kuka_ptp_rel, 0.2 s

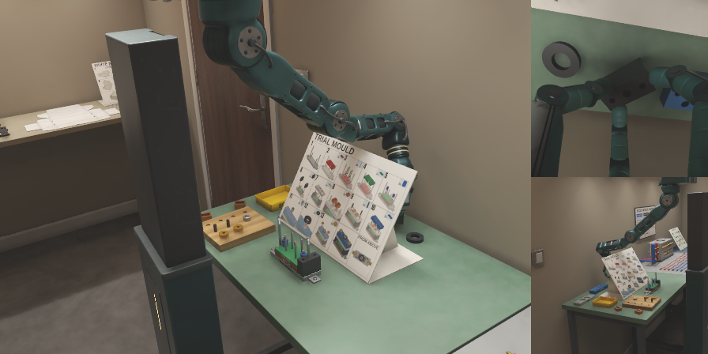R joints -10 43 36 -34 -99 -61, 558 25 66, -1 1 -100, 31 95 0, 38, tips 0 -18 152, 36 21 152, -19 11 152. Torso joints 831. Base. Camera -342 -963 746, 40 83 -39, 88 -46 -7

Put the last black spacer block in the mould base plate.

PTP_REL {A1 -0.03, A2 0.13, A3 -0.04, A4 -0.01, A5 -0.09, A6 -0.03}
GRIP(22.7)
SET_thumb({thumb_x 0.0, thumb_y 4.5, thumb_z -3.5})
SET_index({index_x -6.0, index_y -3.5, index_z -3.0})
SET_middle({middle_x 4.6, middle_y -3.6, middle_z -4.6})
